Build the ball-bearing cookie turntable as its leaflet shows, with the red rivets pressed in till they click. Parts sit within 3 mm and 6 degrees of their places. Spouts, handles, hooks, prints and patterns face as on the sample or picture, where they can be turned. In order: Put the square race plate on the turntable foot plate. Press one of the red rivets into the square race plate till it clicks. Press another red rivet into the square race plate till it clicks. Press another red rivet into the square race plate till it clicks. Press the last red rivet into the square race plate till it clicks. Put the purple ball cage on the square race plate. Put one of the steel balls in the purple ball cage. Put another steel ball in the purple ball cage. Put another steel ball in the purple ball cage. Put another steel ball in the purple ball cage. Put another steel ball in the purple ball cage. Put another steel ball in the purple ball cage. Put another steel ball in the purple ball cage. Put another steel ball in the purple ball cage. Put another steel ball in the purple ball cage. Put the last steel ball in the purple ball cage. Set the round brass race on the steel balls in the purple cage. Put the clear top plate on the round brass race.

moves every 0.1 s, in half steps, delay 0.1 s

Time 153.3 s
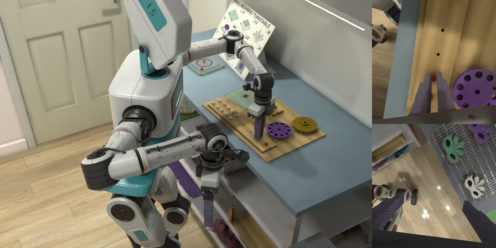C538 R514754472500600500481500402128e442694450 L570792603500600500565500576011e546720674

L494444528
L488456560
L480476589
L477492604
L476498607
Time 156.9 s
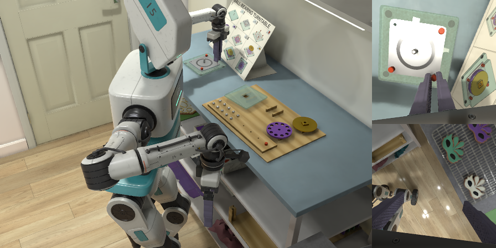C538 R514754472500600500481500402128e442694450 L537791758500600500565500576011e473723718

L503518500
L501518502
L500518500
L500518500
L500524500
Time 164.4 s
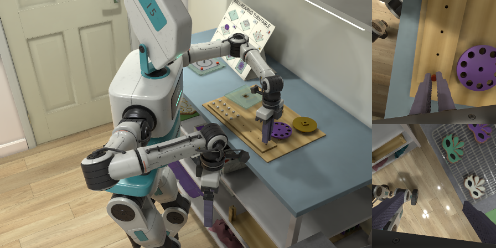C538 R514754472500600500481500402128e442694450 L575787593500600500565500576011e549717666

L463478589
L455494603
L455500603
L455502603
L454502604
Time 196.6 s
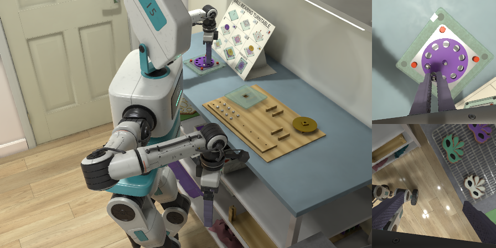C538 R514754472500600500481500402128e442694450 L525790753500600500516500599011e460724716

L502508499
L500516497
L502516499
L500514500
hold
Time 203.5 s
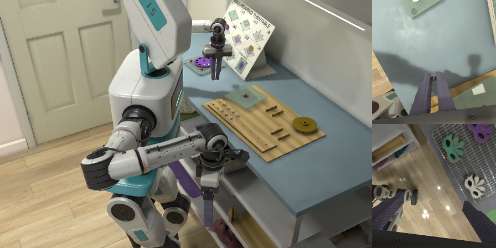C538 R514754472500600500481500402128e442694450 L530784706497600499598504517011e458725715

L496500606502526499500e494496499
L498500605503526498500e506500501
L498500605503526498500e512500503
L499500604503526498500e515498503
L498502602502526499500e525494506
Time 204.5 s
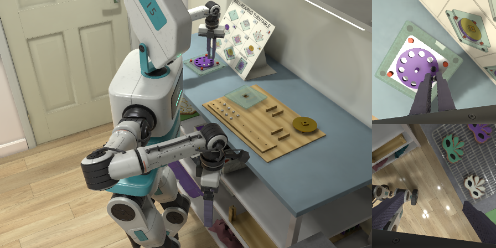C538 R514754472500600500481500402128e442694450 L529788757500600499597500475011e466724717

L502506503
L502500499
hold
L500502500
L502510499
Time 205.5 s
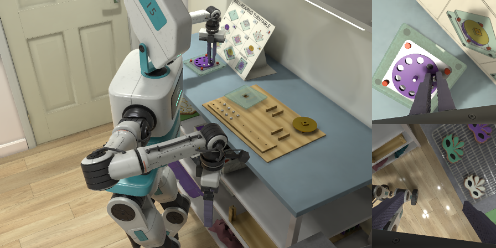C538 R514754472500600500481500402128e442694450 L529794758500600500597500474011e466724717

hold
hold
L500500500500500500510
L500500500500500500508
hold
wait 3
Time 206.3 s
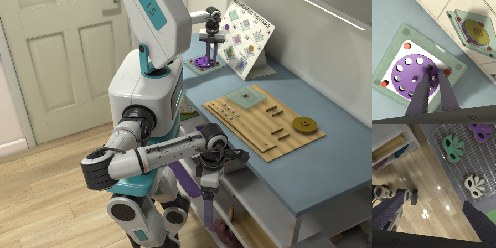C538 R514754472500600500481500402128e442694450 L529794758500600500597500474019e466724717

L500488500
L499468498
L502456476500498500500e489502499
L506458442500494500500e476508496
L510472414500490500504
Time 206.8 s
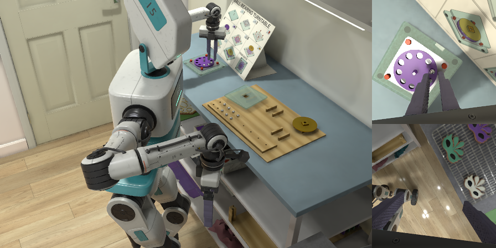C538 R514754472500600500481500402128e442694450 L530786752500600500597500476019e463724717

L512488397498490501500
L512498392498490501500
L512500392497490500500e488506497
L511500390497490500500e493510498
L513500389497490500500
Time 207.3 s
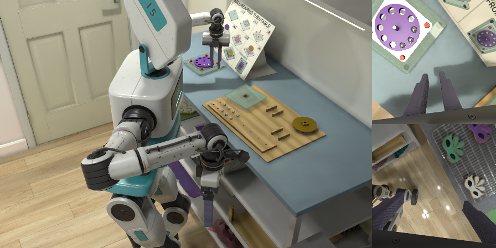C538 R514754472500600500481500402128e442694450 L533784723500600501599500486023e458725716

L513500389497490500500
L513502389498490501500
L513502389498490501500e530504507
L513502389497490500500
L514500391497490500500
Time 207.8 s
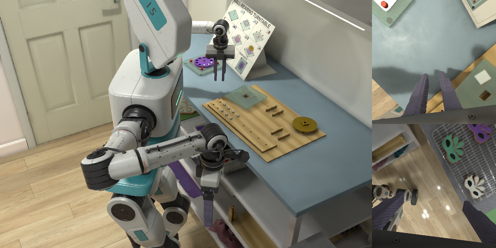C538 R514754472500600500481500402128e442693450 L536784693500600501600500495023e465724717

L513500389497490500500
L512500392497488500500
L512504395497488500500
L511512413497492500500
L506522442498496501500
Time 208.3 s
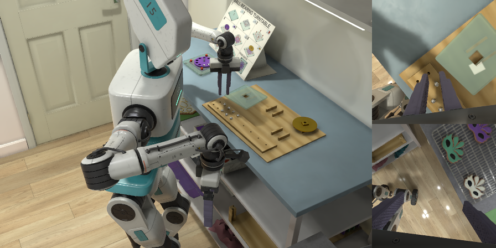C538 R514754472500600500481500402128e442693450 L539785665500600500600500505023e484721717

L502522470
hold
hold
L500500500
hold
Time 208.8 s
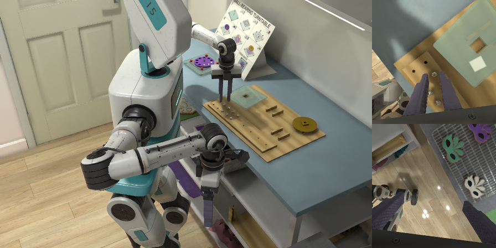C538 R514754472500600500481500402128e442694450 L539788661500600500600500505023e488721717

L500504500
L500512500
L500516500500498500500
L501518502
L501518502
L500518500
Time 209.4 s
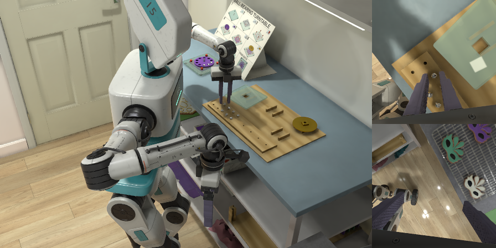C538 R514754472500600500481500402128e442694450 L539792662500600500600500506023e488721717

L500514500
L500508500
hold
L500502500
L500500500500500500477
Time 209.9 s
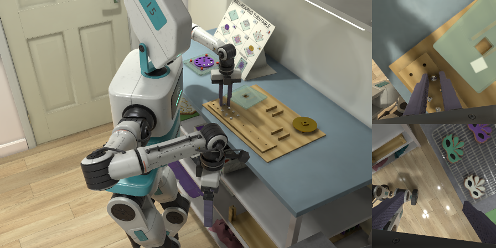C538 R514754472500600500481500402128e442694450 L539794662500600500600500506023e488721717

L500500500
hold
hold
hold
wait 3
L500480500
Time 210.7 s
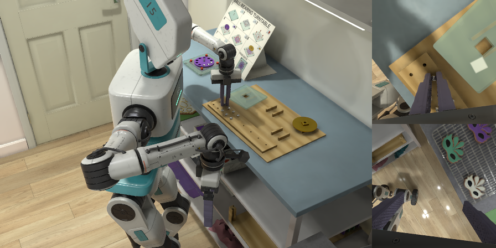C538 R514754472500600500481500402128e442694450 L539794662500600500600500506012e488721717

L498460507
L496452534500498500500e461506502
L493454566500494500500e440512504
L490472589500492500500e428510502
L489492600500490500500e423508499
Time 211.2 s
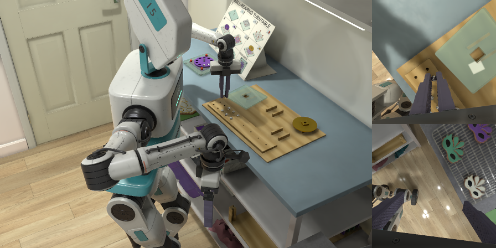C538 R514754472500600500481500402128e442694450 L538784671501600499600499509011e476723718

L488502605501490502500e429506497
L489500607503490500500e442504494
L489500607503492500500e454508493
L489500604502492499500
L489502604502490499500
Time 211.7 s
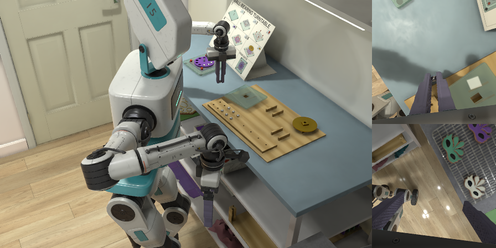C538 R514754472500600500481500402128e442694450 L535784700500600499598500517011e461725716

L489502607503490500500
L488500605501490502500e490504497
L489500604501490502500
L491502606503490500500
L491500606503492500500
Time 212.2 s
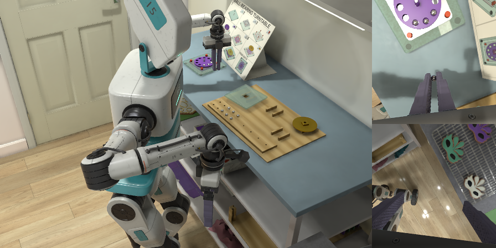C538 R514754472500600500481500402128e442693450 L532784729500600498596501527011e459724716

L489500604502492499500e522500506
L489502604502490499500e526504505
L493506602503490500500
L494514593503492500500
L495526565504494499500
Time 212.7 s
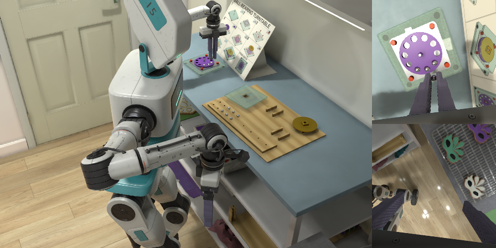C538 R514754472500600500481500402128e442694450 L530785757500600498594501535011e468723717

L498530534
L501520512
L502508503
hold
hold
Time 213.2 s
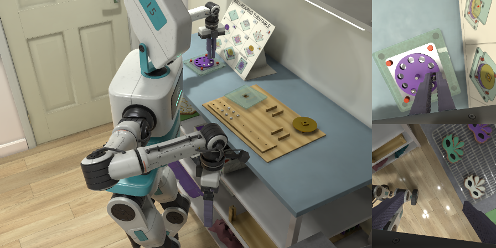C538 R514754472500600500481500402128e442694450 L529790764500600500593500537011e470723717

L503506498
L503514498
L503518498
L502514499
L500508500
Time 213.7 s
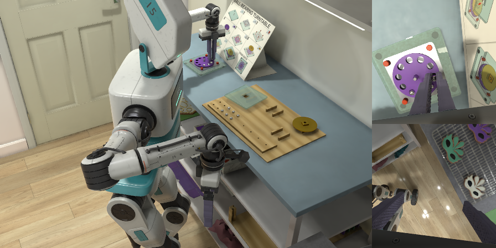C538 R514754472500600500481500402128e442694450 L530793764500600500593500537011e470723717

hold
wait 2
L500498500500500500510
L500500500500500500508
L500500500
hold
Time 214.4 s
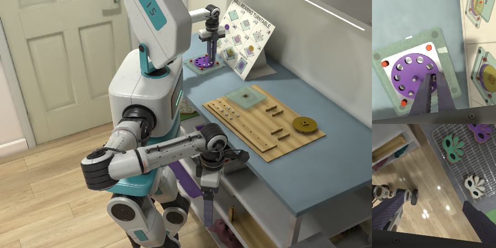C538 R514754472500600500481500402128e442694450 L530794764500600500593500537015e470723717

hold
hold
L500490500
L499470498
L500458480e490504500
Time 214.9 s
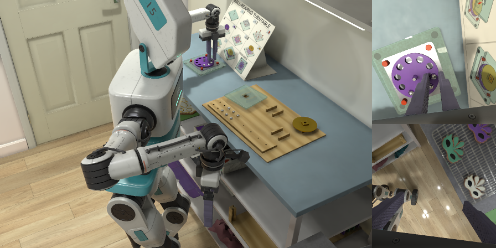C538 R514754472500600500481500402128e442694450 L530791763501600500593499536019e470723717

L502458448498498501500e475508497
L506468420498496501504
L507486404
L506498397498496501500
L507500394498496501500e472506494
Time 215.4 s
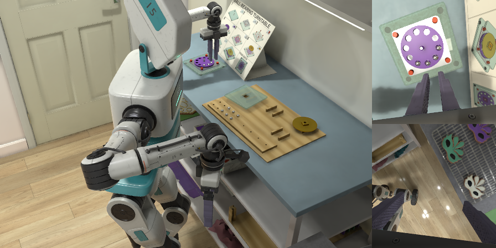C538 R514754472500600500481500402128e442694450 L531784743500600500592500539023e461724716

L507500394498496501500e478508494
L508500393498496501500e488508497
L507502391497496502500
L505502392496496501500
L507500394497496500500
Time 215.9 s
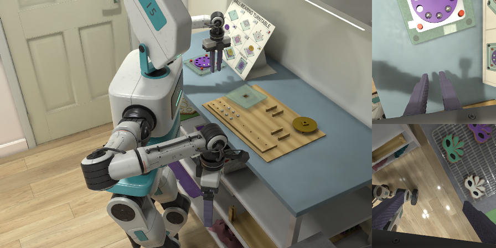C538 R514754472500600500481500402128e442694450 L532784714499600500591501542023e458724715

L507500394498496501500e524502504
L508500393497496502500e529506508
L508500393497496500500
L507500394498496501500
L507500394498496501500
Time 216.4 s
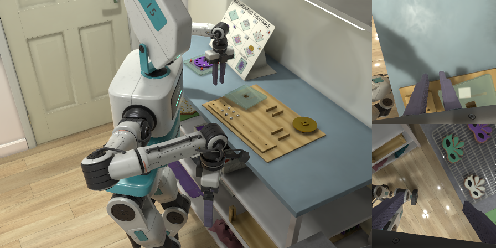C538 R514754472500600500481500402128e442694450 L534784685499600500589501546023e467724717

L508500395498496501500
L508500395497496500500
L506502397496494501500
L504504401497494502500
L505510418
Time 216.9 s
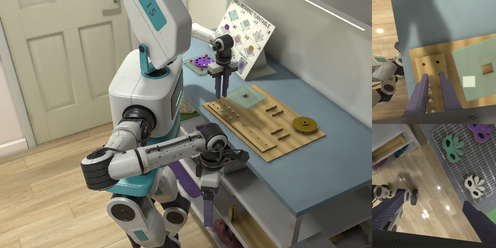C538 R514754472500600500481500402128e442694450 L535784657498600500587502550023e490721716

L504520446
L502522473
hold
hold
L500500500
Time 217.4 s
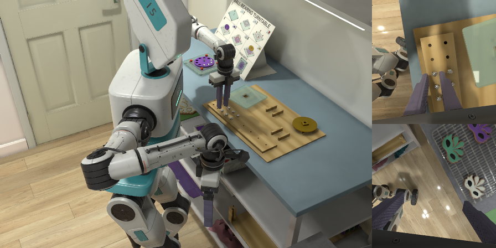C538 R514754472500600500481500402128e442694450 L535788649497600499587503550023e499721714

hold
L500504500
L501512502
L501520502502498499500
L501520502
L500518500
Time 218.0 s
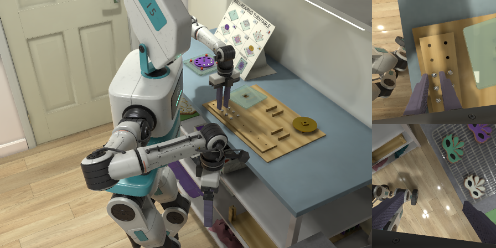C538 R514754472500600500481500402128e442694450 L536791649498600500586502551023e499722714

L500518500
L500516500
L500510500
hold
hold
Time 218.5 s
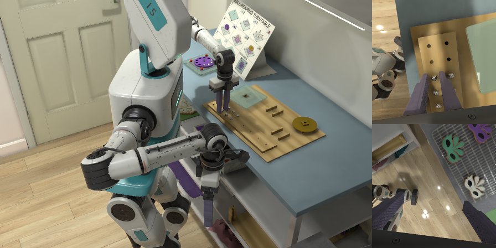C538 R514754472500600500481500402128e442694450 L536794649498600500586502551023e499722714

L500500500500500500477
hold
hold
hold
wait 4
L500478503
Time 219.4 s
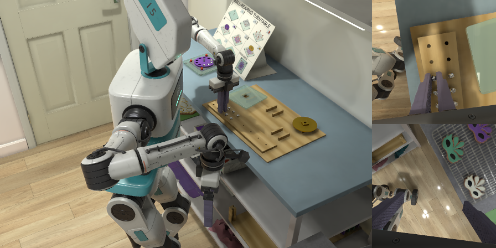C538 R514754472500600500481500402128e442694450 L536794649498600500586502551012e499722714

L499456508
L497450538
L494456570500498500500
Re500500500 L491474593500496500500e400510514
L489492604500496500500
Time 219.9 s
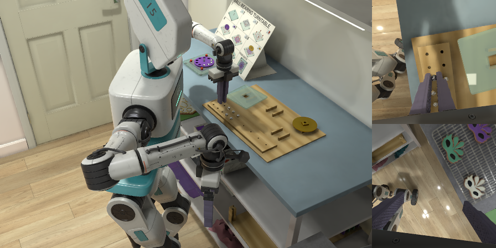C538 R514754472500600500481500402128e442694450 L535784660499600499586502552011e483722717

L490502609502496499500
L490502611503496500500
L490500611503496500500e431508493
L490500611503496500500e443508491
L490500611502496499500e454510490
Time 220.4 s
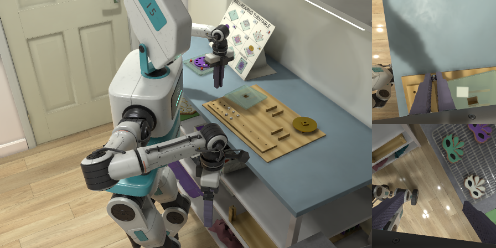C538 R514754472500600500481500402128e442694450 L532784690499600499583502555011e461725716

L490500611502496499500
L490500609503496500500
L490500609503496500500e488498497
L492500610502496499500e493504498
L490500611502496499500e500500500
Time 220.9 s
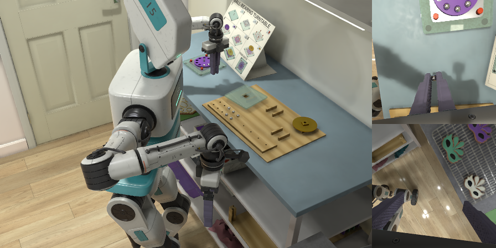C538 R514754472500600500481500402128e442694450 L530784720499600499581502558011e456725715

L492500610504496499500e510498503
L492502610504496499500
L493500609502496499500
L492500610502496499500
L495506608503496500500e546496507
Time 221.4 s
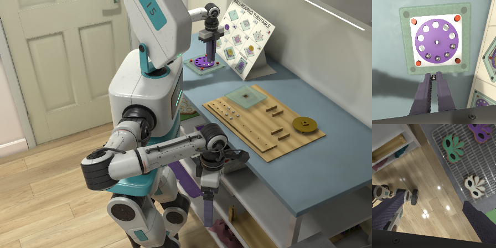C538 R514754472500600500481500402128e442694450 L527784750500600498579501562011e462723716

L496514599504496499500e552502508
L498524570
L501530537
L501522514
hold
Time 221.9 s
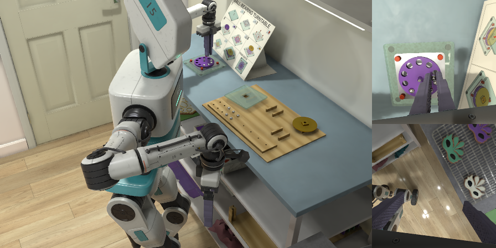C538 R514754472500600500481500402128e442694450 L526789769501600500577500563011e471724717

hold
hold
L504508499
L507518499
L504518499
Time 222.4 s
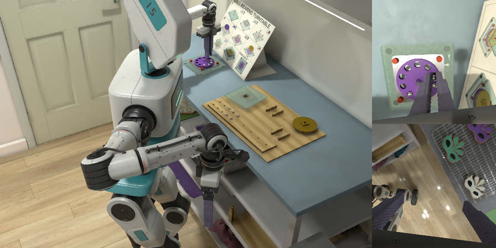C538 R514754472500600500481500402128e442694450 L526791769501600500577499563011e471724718

L502514499
L502508499
hold
hold
hold
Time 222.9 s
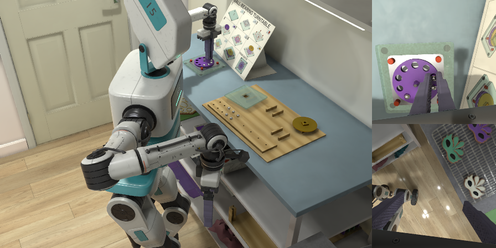C538 R514754472500600500481500402128e442694450 L526794769501600500577499563011e471724718

L500500500500500500510
L500500500500500500508
hold
hold
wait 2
L500488500
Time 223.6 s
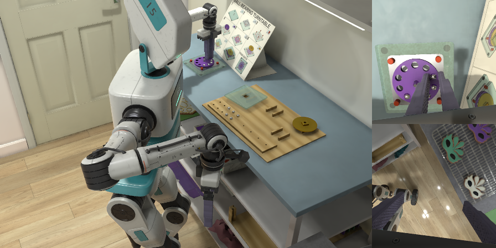C538 R514754472500600500481500402128e442694450 L527794769501600500577499563019e471724718

L499470498
L503458480
L510458447
L513470419498498501504e460506493
L515486402498498501500e462512494
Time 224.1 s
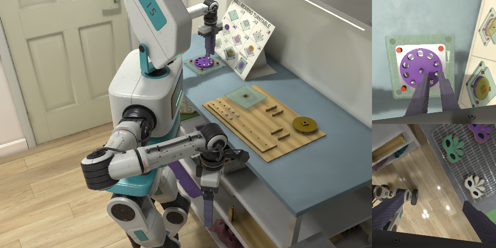C538 R514754472500600500481500402128e442694450 L528784759501600500577499564019e465723717

L516498397
L516502394498498501500
L516502394
L518500393e490506497
L518500393e500506500
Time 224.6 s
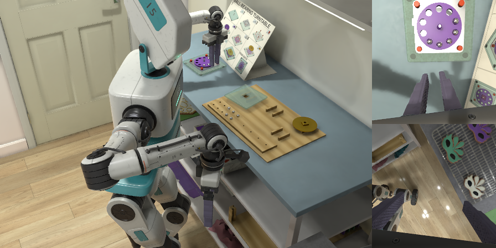C538 R514754472500600500481500402128e442694450 L532784730500600501576499565023e459724716

L518502393497498500500e508504501
L516502394e510502503
L519500394e524502504
L518500393
L518500395497498500500
